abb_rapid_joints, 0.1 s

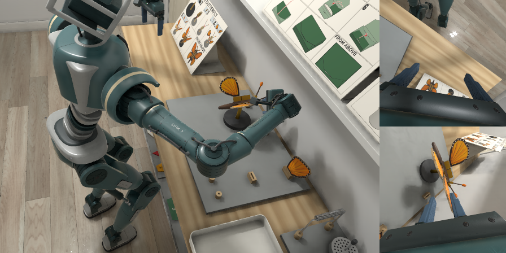R joints 83 82 -73 87 -56 70 -148, 495 -411 226, 42 58 -70, 34 61 71, 34. L joints 123 48 -99 113 -63 96 -115, 380 182 280, 0 0 -100, 0 100 0, 110. Torso joints 352. Base. Camera -310 -868 1003, 47 50 -73, 79 -61 10
T_ROB_R: MoveAbsJ [82.5,82.4,-73.5,87.1,-55.9,69.5,-148.5], vmax, fine, tool0;
T_ROB_R: g_MoveTo 34.2;
T_ROB_L: MoveAbsJ [123.3,47.6,-98.7,113.2,-63.4,96.0,-114.6], vmax, fine, tool0;
T_ROB_L: g_MoveTo 110.0;
Set_torso [351.8];
Set_base [0.0,0.0,0.0];

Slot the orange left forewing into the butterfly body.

T_ROB_R: MoveAbsJ [85.5,88.0,-71.6,90.4,-62.7,80.0,-134.2], vmax, fine, tool0;
